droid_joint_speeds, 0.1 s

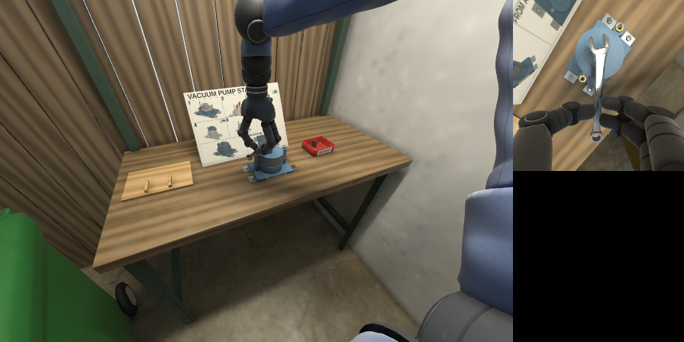R joints 137 31 -121 117 -70 34 -53, 645 -144 142, -4 -2 -100, -73 -68 4, 5, tips 0 -15 160, 15 12 162, -15 12 162. Torso joints 496. Base. Head -13 39. Camera 139 -23 473, 76 -17 -63, -22 -98 0

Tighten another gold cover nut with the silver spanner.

[0.17, 0.19, -0.19, 0.18, -0.10, -0.07, -1.26, 1.00, 0.000, 0.000, 0.000, 0.000, 0.000, 0.000, 0.000, 0.000, 0.000, 0.000, 0.000, 0.000, 0.00, 0.00, 0.00]
